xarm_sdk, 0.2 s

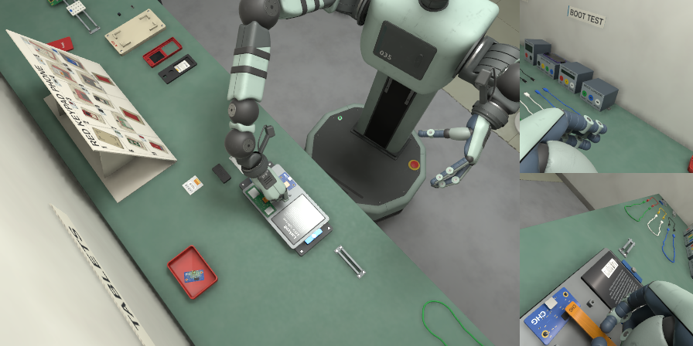R 565 -58 870, -9 0 -100, 20 98 -1, 2, tips 15 29 90, 15 49 92, 5 38 53, -8 37 47. L 416 193 1159, 59 -64 -48, -69 -72 11, 81, tips 13 10 103, 18 -89 104, 3 -89 105, -11 -90 102. Base. Camera 883 170 1911, -30 -26 -92, -62 78 -2
right.set_servo_cartesian([565.0, -58.0, 870.3, -179.2, -5.2, 168.4])
right.set_gripper_position(26)
right.move_thumb(14.9, 28.6, 89.8)
right.move_index(15.0, 49.5, 92.4)
right.move_middle(5.3, 38.0, 52.7)
right.move_ring(-8.5, 36.6, 46.7)
left.set_servo_cartesian([416.5, 193.0, 1158.7, 167.1, -60.3, -32.6])
left.set_gripper_position(850)
left.move_thumb(12.6, 10.3, 103.3)
left.move_index(17.7, -89.0, 104.3)
left.move_middle(3.4, -89.5, 105.3)
left.move_ring(-10.6, -90.1, 102.1)
base.move(0.0, 0.0, 0.0)

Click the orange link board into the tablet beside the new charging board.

right.set_servo_cartesian([565.2, -58.2, 870.3, -179.2, -5.0, 168.3])
right.set_gripper_position(0)
right.move_thumb(14.9, 33.6, 88.3)
right.move_index(16.4, 42.8, 88.5)
right.move_middle(5.2, 38.0, 52.6)
right.move_ring(-8.4, 36.7, 46.6)
left.set_servo_cartesian([416.8, 193.6, 1158.5, 167.0, -60.2, -32.5])
base.move(0.1, 0.0, 0.0)
